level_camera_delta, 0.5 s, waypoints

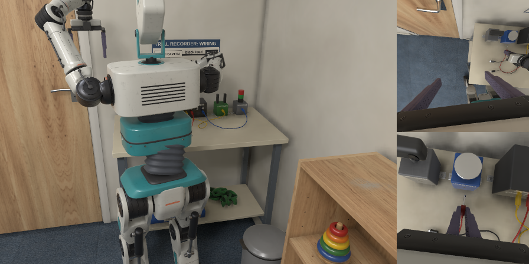R -206 651 1669, -6 97 26, 98 0 22, 13. L -513 280 1497, 0 100 0, 90 0 43, 128. Base. Camera 701, 1 41 91, 100 -2 0

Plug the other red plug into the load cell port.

R490501522500500500487 L500500500 B500500500
